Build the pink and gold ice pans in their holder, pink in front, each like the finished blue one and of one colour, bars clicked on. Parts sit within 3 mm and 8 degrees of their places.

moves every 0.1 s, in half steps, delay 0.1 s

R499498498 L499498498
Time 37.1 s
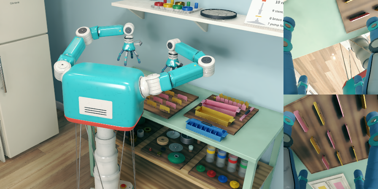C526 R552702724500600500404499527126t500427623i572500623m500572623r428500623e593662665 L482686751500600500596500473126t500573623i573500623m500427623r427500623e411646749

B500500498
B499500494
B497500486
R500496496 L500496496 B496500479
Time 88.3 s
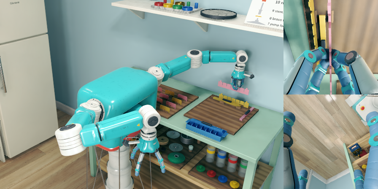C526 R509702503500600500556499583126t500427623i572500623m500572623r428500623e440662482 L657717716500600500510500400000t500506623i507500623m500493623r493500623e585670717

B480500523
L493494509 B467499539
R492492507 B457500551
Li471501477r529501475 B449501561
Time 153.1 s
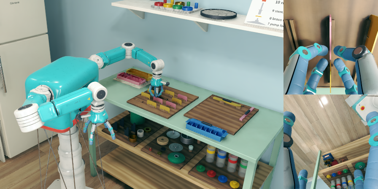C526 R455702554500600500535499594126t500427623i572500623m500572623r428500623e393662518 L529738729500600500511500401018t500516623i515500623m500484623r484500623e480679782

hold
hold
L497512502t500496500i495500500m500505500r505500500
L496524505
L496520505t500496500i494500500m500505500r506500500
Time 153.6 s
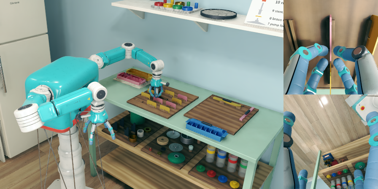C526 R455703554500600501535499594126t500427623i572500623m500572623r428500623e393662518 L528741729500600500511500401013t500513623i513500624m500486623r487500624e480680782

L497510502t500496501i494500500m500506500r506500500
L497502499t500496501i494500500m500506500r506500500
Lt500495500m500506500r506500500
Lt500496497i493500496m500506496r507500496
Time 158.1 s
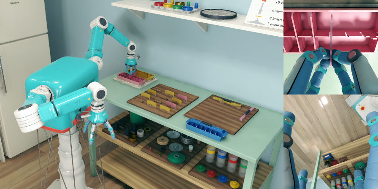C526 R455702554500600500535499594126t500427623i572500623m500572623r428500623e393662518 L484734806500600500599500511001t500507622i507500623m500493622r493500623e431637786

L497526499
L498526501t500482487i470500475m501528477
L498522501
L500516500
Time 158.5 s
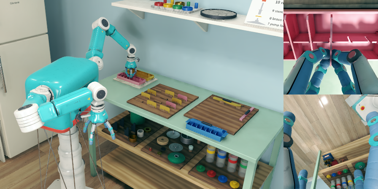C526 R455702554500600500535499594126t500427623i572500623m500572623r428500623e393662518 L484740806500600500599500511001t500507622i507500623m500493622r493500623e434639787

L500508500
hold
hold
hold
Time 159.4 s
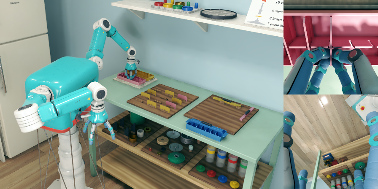C526 R455702554500600500535499594126t500427623i572500623m500572623r428500623e393662518 L484742806500600500599500511005t500509623i509500624m500491623r491500624e435639787

L500464500t500506499i507500499m500494499r494500499
L506456494500504500500t500506500i507500499m500494499r493500499
L517454485500510500500t500504501m500495500r494500500
L538468470500520500500t500501501i502500501m500498501r497500501
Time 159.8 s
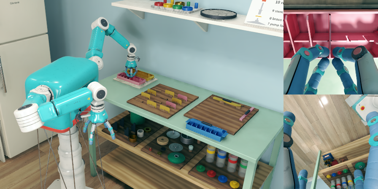C526 R455702554500600500535499594126t500427623i572500623m500572623r428500623e393662518 L486735805500600500600500509016t500515622i515500622m500486622r486500622e431637786

L558484456498530501500t500500501m500499501
L567496448498534501500
L567498448500536500500r501500500
L567498448500536500500
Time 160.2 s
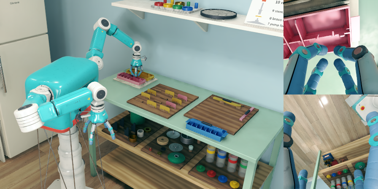C526 R455702554500600500535499594126t500427623i572500623m500572623r428500623e393662518 L497732797500600499599500490018t500516623i516500623m500484623r484500623e436640788

L567498448499536498500
L567500448499536498500
L566498447500536500500
L566498447500536500500
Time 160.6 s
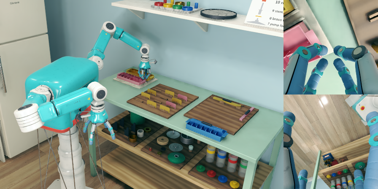C526 R455702554500600500535499594126t500427623i572500623m500572623r428500623e393662518 L513732784500600500591500459018t500516623i516500623m500484623r484500623e449651791

L567498448499534498500
L569498447499534498500
L566498447500536500500
L566498447502536499500
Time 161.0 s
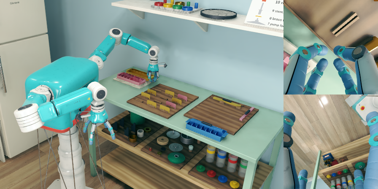C526 R455702554501600500535499594126t500427623i572500623m500572623r428500623e393662518 L528732772500600499577500437018t500516623i516500623m500484623r484500623e462663791

L567498448502536499500
L567498448500536500500e567544465
L566498447499536498500e566540458
L566496447499536498500e565540452
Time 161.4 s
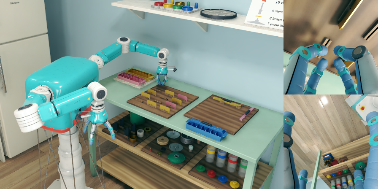C526 R455702554500600500535499594126t500427623i572500623m500572623r428500623e393662518 L543732761499600500557500418018t500516623i516500623m500484623r484500623e477674783

L566498447500536500500e564538443
L567498448502536499500e562530435
L567500448502536499500e557522428
L565504449499534498500
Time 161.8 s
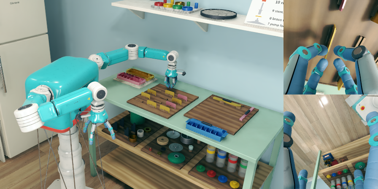C526 R455702554500600500535499594126t500427623i572500623m500572623r428500623e393662518 L557732751499600500536500407018t500516623i516500623m500484623r484500623e488680773

L562512451499532498500
L544524464502524499500
L524532481502514499500
L509522495499506498500
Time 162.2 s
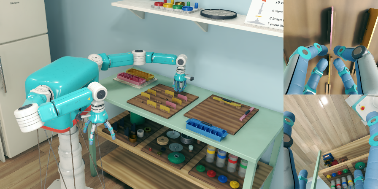C526 R455703554500600501535499594126t500427623i572500623m500572623r428500623e393662518 L570735741499600500513500401018t500516623i516500623m500484623r484500623e499684756

hold
hold
hold
hold
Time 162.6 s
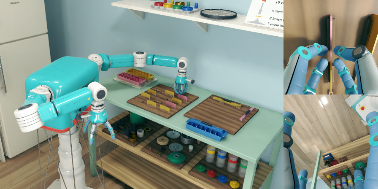C526 R455703554500600501535499594126t500427623i572500623m500572623r428500623e393662518 L571738740500600500511500401018t500516623i516500623m500484623r484500623e500685755

hold
hold
L497496502
hold
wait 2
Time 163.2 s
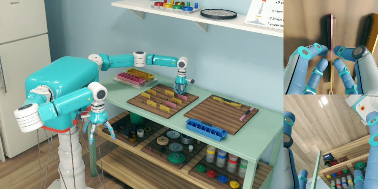C526 R455702554500600501535499594126t500427623i572500623m500572623r428500623e393662518 L571738740500600500511500401018t500516623i516500623m500484623r484500623e500685755

L497512499t500495500i494500500m500504500r505500500
L496526498
L497522499t500495500i494500499m500505500r505500500
L500508500t500495500i493500499m500505500r505500500
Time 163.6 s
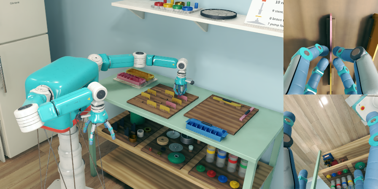C526 R455703554500600501535499594126t500427623i572500623m500572623r428500623e393662518 L570742740500600500511500401011t500512623i512500624m500487623r488500623e500687755

Lt500495500i494500500m500505500r505500500
L498498501t500500499i499500500m500505500r505500500
Lt500499499i498500499m500502499r502500499
Lt500490494i486500491m500512492r513500492
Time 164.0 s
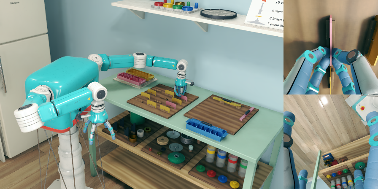C526 R455702554500600501535499594126t500427623i572500623m500572623r428500623e393662518 L570742740500600500511500401006t500510623i509500624m500491624r491500624e500687755

Lt500482489i474500482m500522484r523500483
L498494501t500477484i468500474m500529476r530500475
L497488499t500479485i470500475m500528478r529500476
L497470499t500480486m500527479r528500478
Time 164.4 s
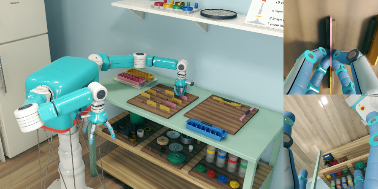C526 R455703554500600501535499594126t500427623i572500623m500572623r428500623e393662518 L570742740500600500511500401001t500507622i507500623m500493622r493500622e499687755

L498452501i471500476
L491436505500496500500
L482434513500490500500
L464450529500480500500
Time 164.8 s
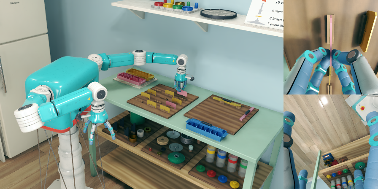C526 R455703554500600501535499594126t500427623i572500623m500572623r428500623e393662518 L569730741500600500514500401001t500507622i507500623m500493622r493500622e498682758

L444470543500470500500
L436486550500466500500
L436494550500464500500
L436496550498464501500
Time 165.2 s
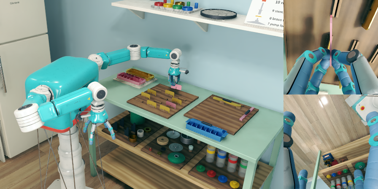C526 R455702554500600501535499594126t500427623i572500623m500572623r428500623e393662518 L556727751501600500538500408001t500507622i507500623m500493622r493500622e487678774

L436496550498464501500
L436498550500464500500
L436498550500464500500
L436496550499464503500
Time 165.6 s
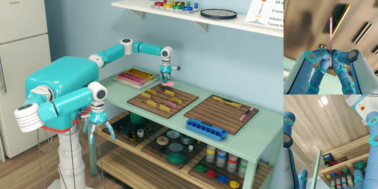C526 R455702554500600501535499594126t500427623i572500623m500572623r428500623e393662518 L542727762501600500562500421001t500507622i507500623m500493622r493500622e474671786

L436496550499464503500
L438498549500466500500
L436498550500466500500
L436496550500464500500
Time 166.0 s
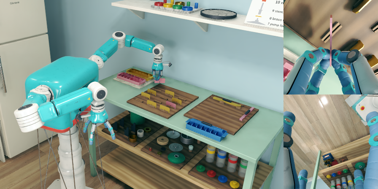C526 R455702554500600501535499594126t500427623i572500623m500572623r428500623e393662518 L528727772500600500580500441001t500507622i507500623m500493622r493500622e460660791

L436496550500464500500
L438496549500466500500
L438498549500466500500
L436498550500464500500e448460494
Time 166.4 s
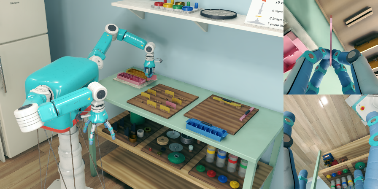C526 R455702554500600500535499594126t500427623i572500623m500572623r428500623e393662518 L515727783500600500593500464001t500507622i507500623m500493622r493500622e447648790

L436496550500464500500
L436496550500464500500
L436498550501466502500i470501475m501526479r528501477
L438502549501466502500
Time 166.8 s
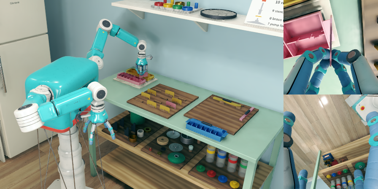C526 R455702554500600500535499594126t500427623i572500623m500572623r428500623e393662518 L502726792500600500599500488001t500507622i507500623m500493622r493500622e439642789

L442506546500466500500
L455516534500474500500
L471524522500486500500
L488518512500494500500
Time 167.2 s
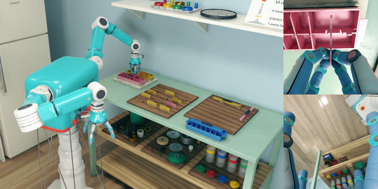C526 R455702554500600501535499594126t500427623i572500623m500572623r428500623e393662518 L491730801500600500599500510001t500507622i507500623m500493622r493500622e432637786

hold
hold
L497496499i470501475m501526479r528501477
L497500499i470501475m501526479r528501477
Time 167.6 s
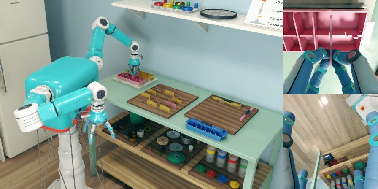C526 R455702554500600501535499594126t500427623i572500623m500572623r428500623e393662518 L490731802500600500599500511001t500507622i507500623m500493622r493500622e432637786

L497508499i470501475m501526479r528501477
L496516498i470501475m501526479r528501477
L497522499i470501475m501526480r528501477
L497524499i470501475m501526480r528501477
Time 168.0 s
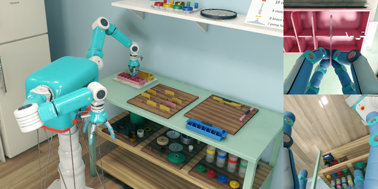C526 R455702554500600500535499594126t500427623i572500623m500572623r428500623e393662518 L490735801500600500599500511001t500507622i507500623m500493622r493500622e434638787

L500526500i470501475m501526480r528501477
L499528498i470501475m501526480r528501477
L497524499i470501475m501526480r528501477
L497516499i470501475m501526480r528501477
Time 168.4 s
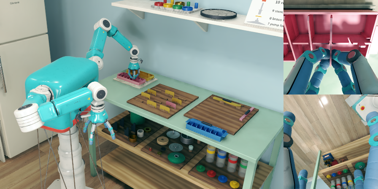C526 R455702554500600500535499594126t500427623i572500623m500572623r428500623e393662518 L490740802500600500599500511001t500507622i507500623m500493622r493500622e436640788

L497508499i470501475m501526480r528501477
Li470501475m501526480r528501478
Li470501475m501526480r528501478
Li470501475m501526480r528501478
Lt500485490i476501482m501521486r522501484
L499500498t500495497i491500495m500508496r508500496
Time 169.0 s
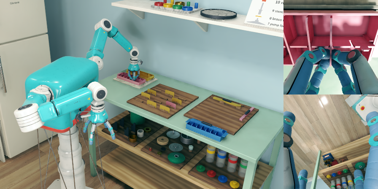C526 R455702554500600500535499594126t500427623i572500623m500572623r428500623e393662518 L490742802500600500599500511001t500507622i507500623m500493622r493500622e437641788

Lt500501500i501500500m500499500r499500500
Lt500502500i502500500m500498500r498500500
L497492499t500503500i503500500m500497500r497500500
L497478499t500504499i503500499m500496499r496500499
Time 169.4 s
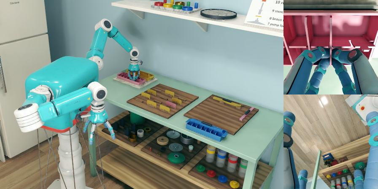C526 R455702554500600500535499594126t500427623i572500623m500572623r428500623e393662518 L490742801500600500599500511005t500509623i509500623m500491623r491500623e437641788

L502464499t500506500i506500500m500494500r494500500
L507456491500496500500m500494500r494500500e481492495
L512456481500490500500t500503501m500497501r496500501
L528468458500480500500
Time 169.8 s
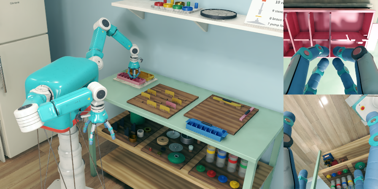C526 R455703554500600500535499594126t500427623i572500623m500572623r428500623e393662518 L491735800500600500599500513017t500515623i515500623m500485622r485500623e433639787

L544482437500470500500m500500501
L551494425498466501500
L553500424498464501500
L553500424500464500500
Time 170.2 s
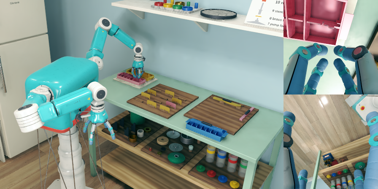C526 R455702554500600500535499594126t500427623i572500623m500572623r428500623e393662518 L499731788500600500595500531018t500516623i516500623m500484623r484500623e438639787

L553498424500464500500
L553498424500464500500
L553498424499462498500
L550498424499462498500
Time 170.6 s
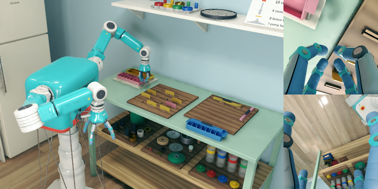C526 R455702554500600500535499594126t500427623i572500623m500572623r428500623e393662518 L511732771499600500583501556018t500516623i516500623m500484623r484500623e449647789

L550498424500464500500
L553498424500464500500
L553498424500464500500e571588490
L552498423500464500500e575576474
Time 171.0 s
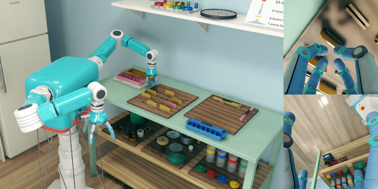C526 R455702554500600500535499594126t500427623i572500623m500572623r428500623e393662518 L524732753500600500562500578018t500516623i516500623m500484623r484500623e466668790

L552498423500464500500e575570462
L551498425500464500500
L551498425500464500500
L550498424502464499500
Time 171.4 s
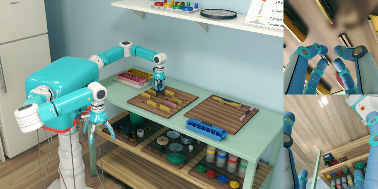C526 R455702554500600500535499594126t500427623i572500623m500572623r428500623e393662518 L534732738500600500542501591018t500516623i516500623m500484623r484500623e478679783

L550498424502464499500
L553498424500464500500
L551498425499464498500
L551504425501464497500
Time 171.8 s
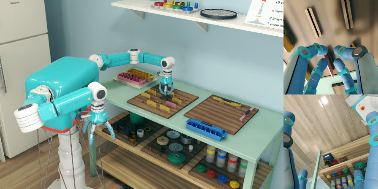C526 R455702554500600500535499594126t500427623i572500623m500572623r428500623e393662518 L546732721499600500515500599018t500516623i516500623m500484623r484500623e492687768

L547510430502468499500
L533524450500476500500
L517532474499486498500
L504522491
